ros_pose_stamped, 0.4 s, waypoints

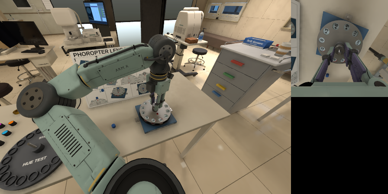R 552 -59 91, 0 0 -100, -80 -60 0, 28. Base. Camera 238 -2 434, 72 -2 -69, -3 -100 0
pose: {position: {x: 0.5521, y: -0.0590, z: 0.0907}, orientation: {x: 0.895, y: -0.446, z: 0.000, w: 0.001}}
gripper: {position: 0.0278}
base: {forward: 0.0000, left: 0.0000, turn_left: 0.000}

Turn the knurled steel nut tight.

pose: {position: {x: 0.5520, y: -0.0592, z: 0.0902}, orientation: {x: 0.990, y: -0.139, z: 0.000, w: 0.001}}
gripper: {position: 0.0428}
